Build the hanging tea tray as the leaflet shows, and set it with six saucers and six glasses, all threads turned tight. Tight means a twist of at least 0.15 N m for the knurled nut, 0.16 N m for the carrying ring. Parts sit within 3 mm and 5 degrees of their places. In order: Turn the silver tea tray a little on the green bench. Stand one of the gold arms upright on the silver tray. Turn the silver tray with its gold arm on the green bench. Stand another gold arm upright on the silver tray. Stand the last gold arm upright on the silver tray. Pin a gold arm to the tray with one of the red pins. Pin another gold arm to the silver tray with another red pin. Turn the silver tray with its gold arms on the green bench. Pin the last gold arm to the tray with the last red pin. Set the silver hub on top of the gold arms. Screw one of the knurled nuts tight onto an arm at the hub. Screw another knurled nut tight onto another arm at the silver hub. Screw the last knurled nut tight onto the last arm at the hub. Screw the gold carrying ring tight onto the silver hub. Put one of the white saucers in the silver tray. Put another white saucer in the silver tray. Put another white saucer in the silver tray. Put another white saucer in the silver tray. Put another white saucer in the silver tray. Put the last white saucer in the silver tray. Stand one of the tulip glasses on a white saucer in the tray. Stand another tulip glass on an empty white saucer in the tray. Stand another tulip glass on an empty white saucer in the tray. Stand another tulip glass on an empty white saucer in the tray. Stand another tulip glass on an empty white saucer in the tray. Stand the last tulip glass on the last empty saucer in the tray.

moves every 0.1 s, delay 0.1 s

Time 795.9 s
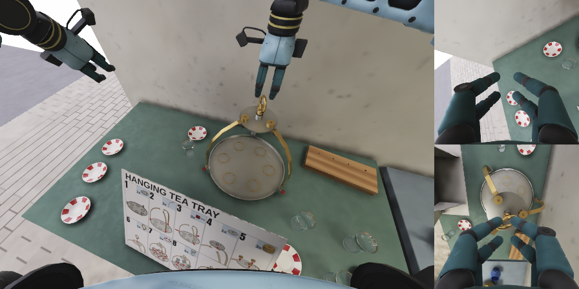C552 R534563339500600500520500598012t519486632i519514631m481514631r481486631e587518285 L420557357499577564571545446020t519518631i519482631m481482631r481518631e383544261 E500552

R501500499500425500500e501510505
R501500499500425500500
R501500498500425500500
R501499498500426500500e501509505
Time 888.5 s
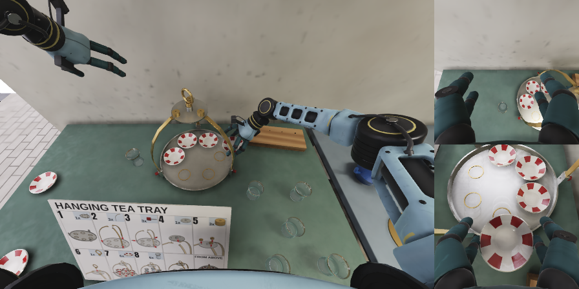C552 R515639353443582497496501600108t519438631i519562631m481553633r481447633e585564295 L419557357499576565600500501108t518562631i519438631m481442631r481558631e384529255 E500552

R468513489
R472511490
R479508492
R486505494501500500500
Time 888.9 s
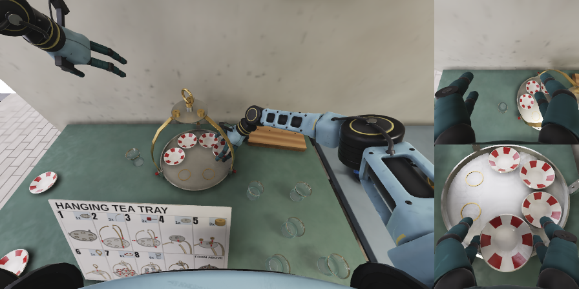C552 R505644350443582497496500600108t519438631i519562631m481553633r481447633e579566296 L419557357499576565600500501108t518562631i519438631m481442631r481558631e384529255 E500552

R492503496
hold
hold
hold
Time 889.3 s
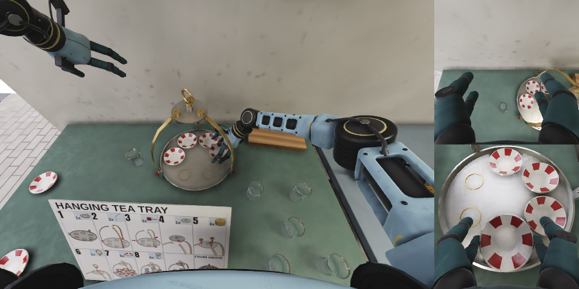C552 R502645350443582498496500600108t519438631i519562631m481553633r481447633e577566297 L419557357499576565600500501108t518562631i519438631m481442631r481558631e384529255 E500552

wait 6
R501502499
R501505499
R501510499
R501513498
R501513499
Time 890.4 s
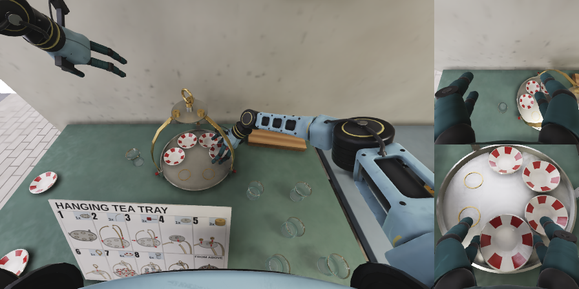C552 R502647350443582498496500600108t519438631i519562631m481553633r481447633e576568296 L419557357499576565600500501108t518562631i519438631m481442631r481558631e384529255 E500552

R501511498
hold
hold
R501500499
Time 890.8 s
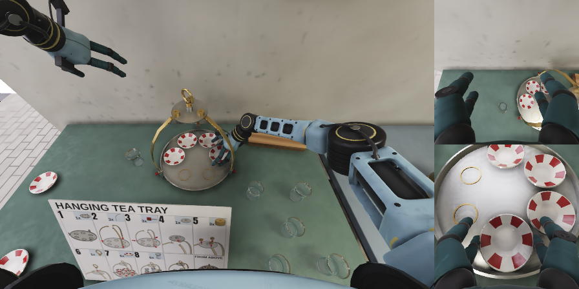C552 R502651349443582498496500600108t519438631i519562631m481553633r481447633e575571296 L419557357499576565600500501108t518562631i519438631m481442631r481558631e384529255 E500552

hold
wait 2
R500501499500500501500
R500502499
R500503499
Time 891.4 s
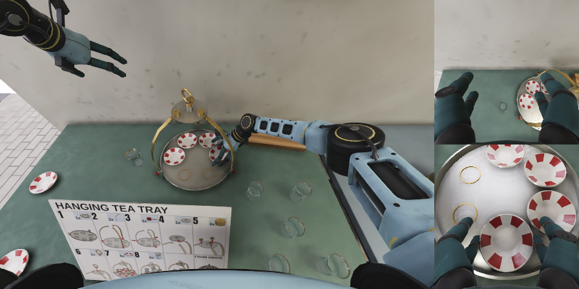C552 R502651350442582498496500600108t519438631i519562631m481553633r481447633e575571296 L419557357499576565600500501108t518562631i519438631m481442631r481558631e384529255 E500552

R500503499
hold
hold
hold
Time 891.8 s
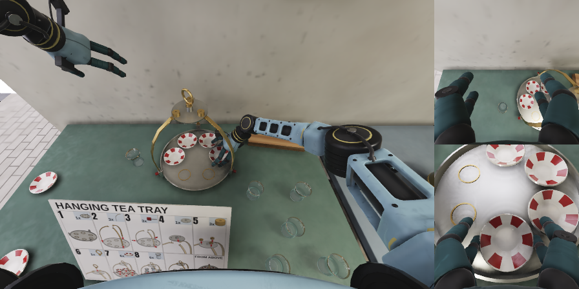C552 R502652350442582498496500600108t519438631i519562631m481553633r481447633e574572296 L419557357499576565600500501108t518562631i519438631m481442631r481558631e384529255 E500552

Rm500505500r500495500
hold
Rm500505500r500495500
Rm500505499r500495499
R500500498m500502499r500498499
Rm500501498r500499498
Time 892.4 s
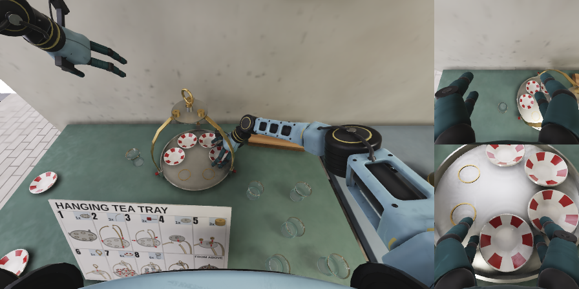C552 R502652350442582498496500600108t519438631i519562631m481558633r481442633e574572296 L419557357499576565600500501108t518562631i519438631m481442631r481558631e384529255 E500552

Rm500501498r500499498
R501499499m500500499r500500499
Rm500499499r500501499
hold
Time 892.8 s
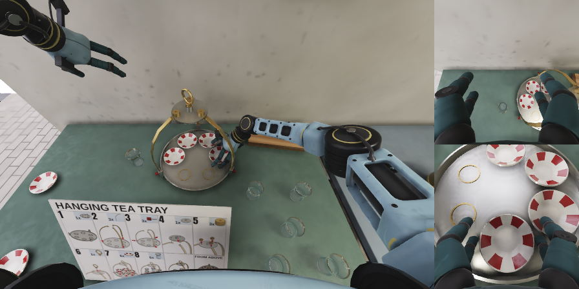C552 R502653349442582498496500600108t519438631i519562631m481559631r481441631e574572296 L419557357499576565600500501108t518562631i519438631m481442631r481558631e384529255 E500552

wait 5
R501495499 Lm500496500r500504500
R502492499
R503486499 Lm500497500r500503500
R505481500 L500499498
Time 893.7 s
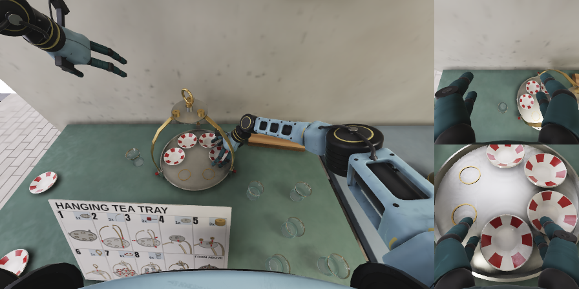C552 R502651350442582498496500600108t519438631i519562631m481558631r481442631e574571296 L419557357499576565600500501108t518562631i519438631m481438631r481562631e384529255 E500552

R510477501
R515476503e512485501
R522479505e514487499
R527481507e514490499
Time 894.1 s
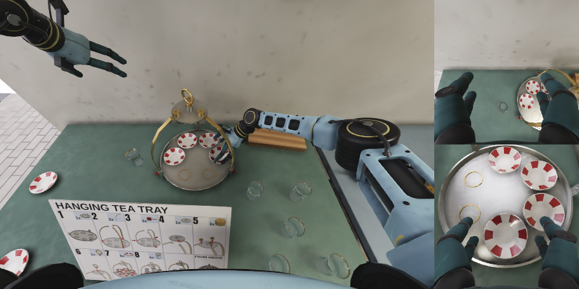C552 R505644350442582498496500600108t519438631i519562631m481558631r481442631e578567296 L419557357499576565600500501108t518562631i519438631m481438631r481562631e384529255 E500552

R531485508e515494497
R532485508e514494497
R532482508
R532476507500502501500
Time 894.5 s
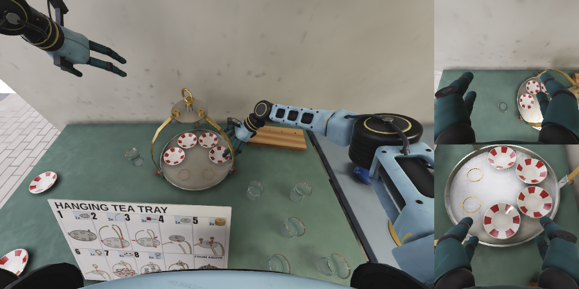C552 R514639353442582498496500600108t519438631i519562631m481558631r481442631e584564295 L419557357499576565600500501108t518562631i519438631m481438631r481562631e384529255 E500552

R532465506500504501500
R533455504500507501500
R536444503500511500500e534467485
R539437501500516500500e538462478
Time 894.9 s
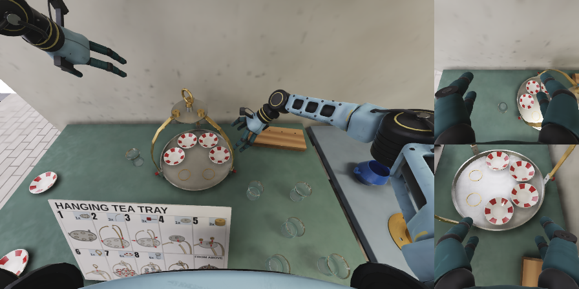C552 R525628356441581501501499600108t519438631i519562631m481558631r481442631e592559292 L419557357499576565600500501108t518562631i519438631m481438631r481562631e384529255 E500552

R543433500500522501500e540462473
R546432500501526502500e541464466
R549434500501530502500e538466462
R550435500501533502500
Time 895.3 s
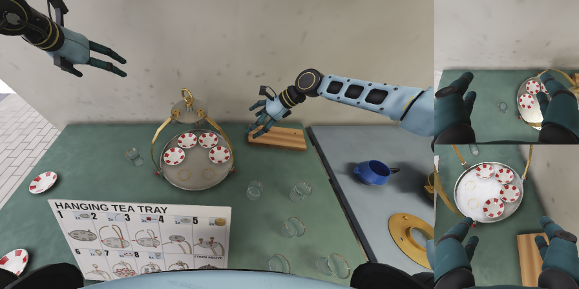C552 R538607357443581516526498597108t519438631i519562631m481558631r481442631e605546284 L419557357499576565600500501108t518562631i519438631m481438631r481562631e384529255 E500552

R551437499501537502500
R552438499501540502500
R553439499501543502500
R554441499501545502500
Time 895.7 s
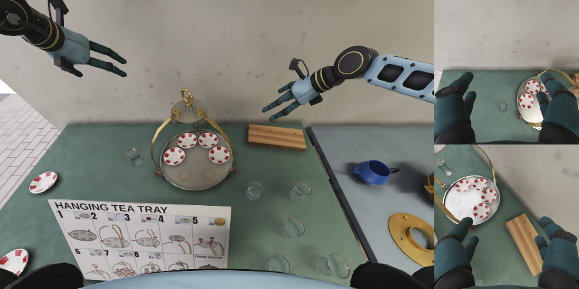C552 R555586358453579539562498578108t519438631i519562631m481558631r481442631e616537270 L419557357499576565600500501108t518562631i519438631m481438631r481562631e384529255 E500552

R553443499501547502500
R552445499502547502500
R548450500502545502500
R542457500502540501500
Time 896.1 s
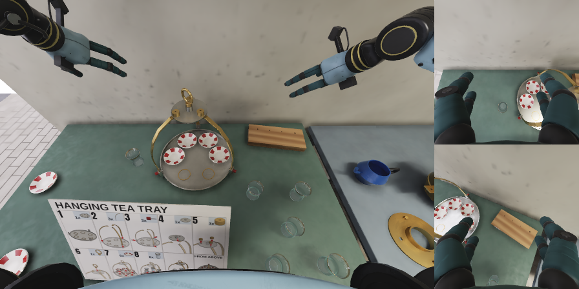C552 R573568359477577559593499538108t519438631i519562631m481558631r481442631e621533259 L419557357499576565600500501108t518562631i519438631m481438631r481562631e384529255 E500552

R532468500501532500500
R522478499501523500500
R513487499501514500500
hold
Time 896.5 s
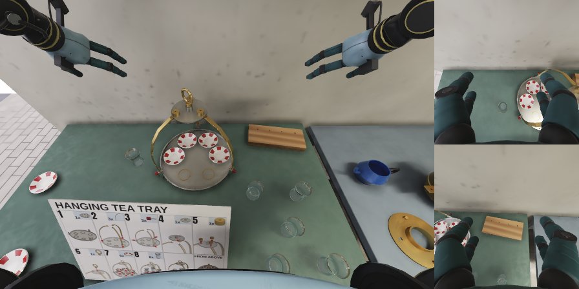C552 R583558359497577564600500505108t519438631i519562631m481558631r481442631e621530257 L419557357499576565600500501108t518562631i519438631m481438631r481562631e384529255 E500552

hold
hold
hold
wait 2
R499500499 L501499499
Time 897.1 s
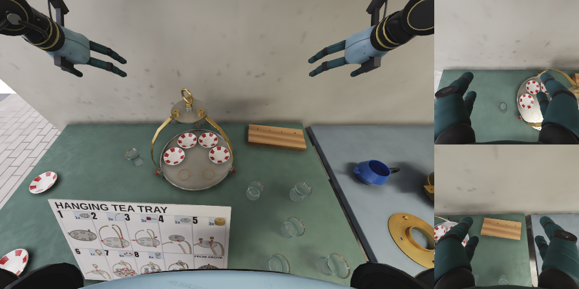C552 R585557359499576565600500501108t519438631i519562631m481558631r481442631e621529257 L419557357499576565600500501108t518562631i519438631m481438631r481562631e384529255 E500552

hold
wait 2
B500501500
B496508500
B490521500
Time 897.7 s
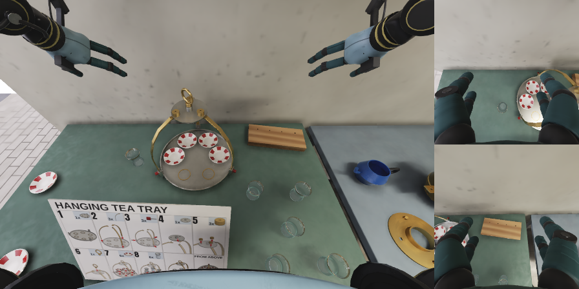C552 R584557359499576565600500501108t519438631i519562631m481558631r481442631e621529257 L419557357499576565600500501108t518562631i519438631m481438631r481562631e384529255 E500552

L497500497 B484535500
B480545501
B477551501
B476551501
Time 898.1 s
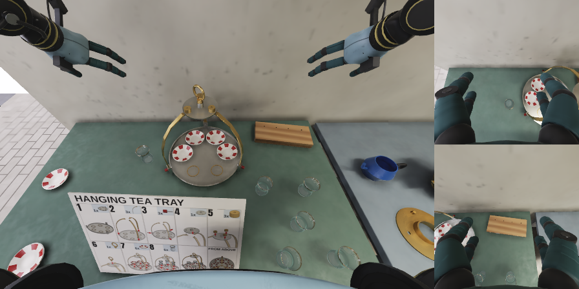C552 R583557358499576565600501501108t519438631i519562631m481558631r481442631e620529256 L418557357499576565600501501108t518562631i519438631m481438631r481562631e382529254 E500552

B478546500
B483536500
B490523500
hold
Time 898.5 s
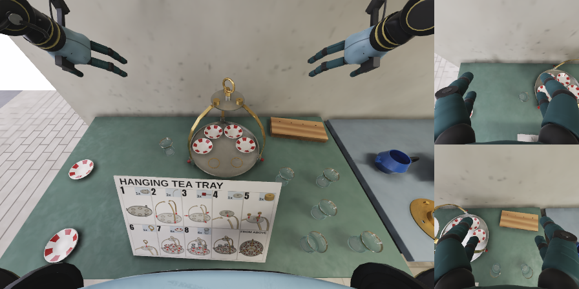C552 R585557359500576565600500501108t519438631i519562631m481558631r481442631e623529258 L420557358499576565600500501108t518562631i519438631m481438631r481562631e386529256 E500552

hold
hold
hold
hold
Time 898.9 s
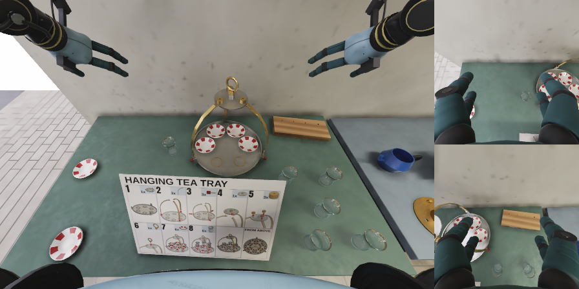C552 R585558359499576565600500501108t519438631i519562631m481558631r481442631e621529257 L420557358499576564600500501108t518562631i519438631m481438631r481562631e384529255 E500552

hold
hold
hold
hold
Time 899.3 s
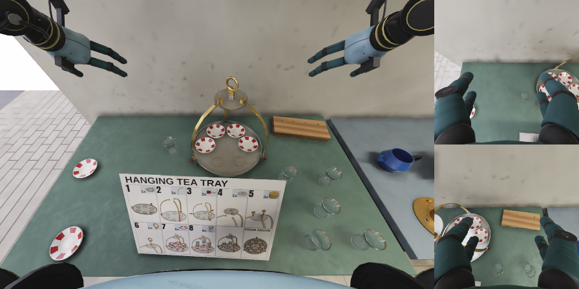C552 R584557359500576565600500501108t519438631i519562631m481558631r481442631e622529257 L419557357499576565600500501108t518562631i519438631m481438631r481562631e384529255 E500552

hold
hold
L493501497500497500500
L485504496499493499500
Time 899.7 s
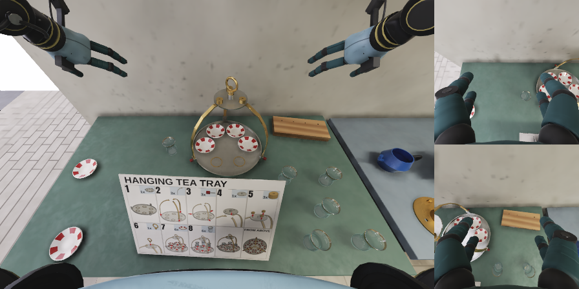C552 R584557359499576565600500501108t519438631i519562631m481558631r481442631e621529257 L419557357499576565600500501108t518562631i519438631m481438631r481562631e384529255 E500552

L471510493499486498500
L458515489498480497500
L444522486498473497500
L435527483497468496500
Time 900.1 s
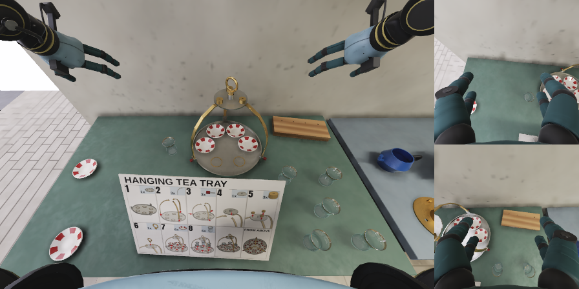C552 R584557359499576565600500501108t519438631i519562631m481558631r481442631e621529257 L412560356493577563599498513108t518562631i519438631m481438631r481562631e382531253 E500552

L431532481497465496500
L431535480496463495500
L433540478496462495500e494520494
L435544478496461496500e496517497
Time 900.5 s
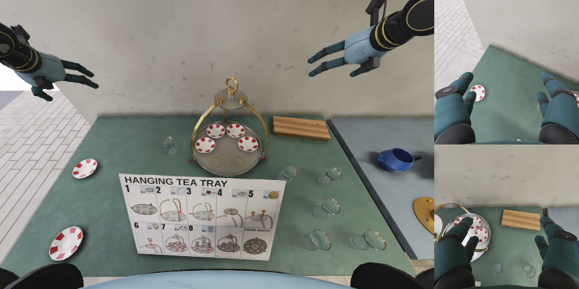C552 R584557359499576565600500501108t519438631i519562631m481558631r481442631e621529257 L390569350475580555588494548108t518562631i519438631m481438631r481562631e379538248 E500552

L439549477496460496500
L443553477496459496500
L450559477496457495500
L457564477496456495500
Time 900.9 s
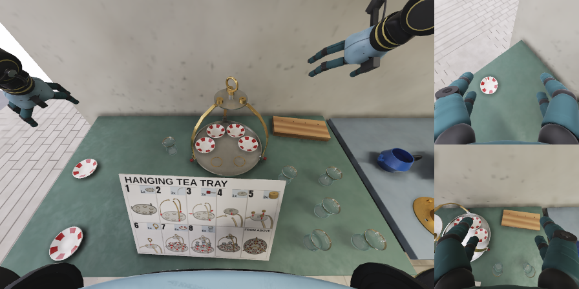C552 R584557359499576565600500501108t519438631i519562631m481558631r481442631e621529257 L372583344462584539563493577108t518562631i519438631m481438631r481562631e378543247 E500552

L466569479496456495500
L475572480496456495500e510513532
L485574483496457496500
L494574485496460496500
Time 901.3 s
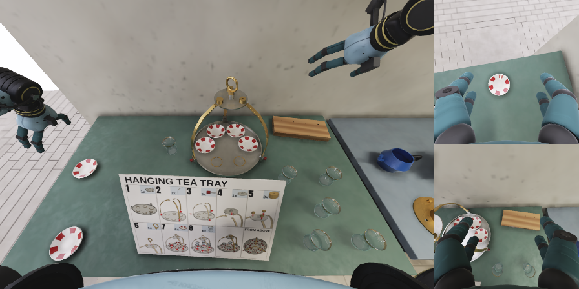C552 R584557359499576565600500501108t519438631i519562631m481558631r481442631e621529257 L358604337454588514519494598108t518562631i519438631m481438631r481562631e380545254 E500552

L501571489497467496500
L505564491498474497500
L504552494499483498500
L503540496500490499500
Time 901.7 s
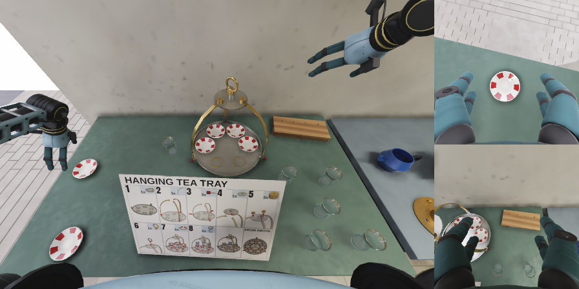C552 R584557359500576565600500501108t519438631i519562631m481558631r481442631e621529257 L356630331458590489473499596108t518562631i519438631m481438631r481562631e385552266 E500552

L501528497
L500518498
hold
L500504499
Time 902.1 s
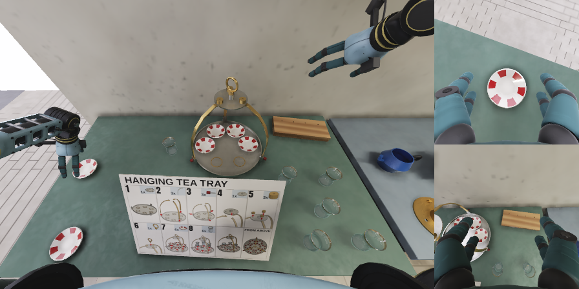C552 R584557359499576565600500501108t519438631i519562631m481558631r481442631e621529257 L356642330460590485464500593108t518562631i519438631m481438631r481562631e389557271 E500552

hold
hold
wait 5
L500501499
L500504499
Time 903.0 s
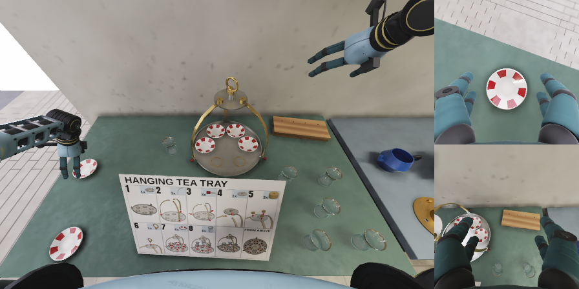C552 R584557359499576565600500501108t519438631i519562631m481558631r481442631e621529257 L356643330460591485465500594108t518562631i519438631m481438631r481562631e389558271 E500552

L499509499
L498513498
L498517498
L498519498500500500500
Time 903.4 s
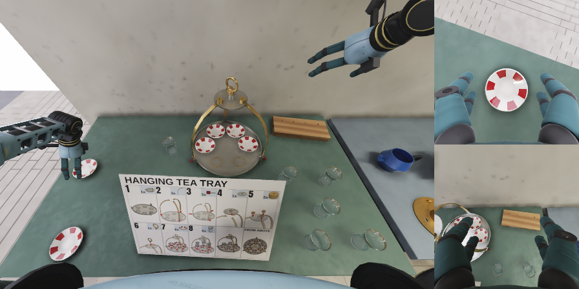C552 R584557359499576565600500501108t519438631i519562631m481558631r481442631e621529257 L356645330460591485465500594108t518562631i519438631m481438631r481562631e390559272 E500552

L498518498
L498516498
L498512499500500500500
L499508499
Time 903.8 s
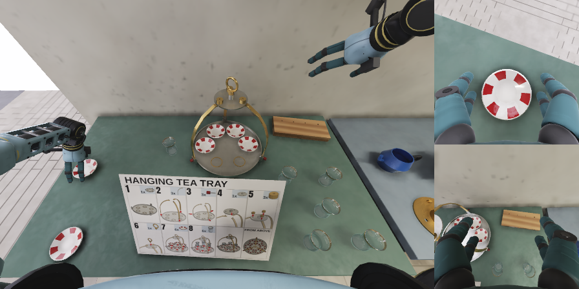C552 R584557359499576565600500501108t519438631i519562631m481558631r481442631e621529257 L355651330460591485464500593108t518562631i519438631m481438631r481562631e392563274 E500552

L500504499
hold
hold
hold
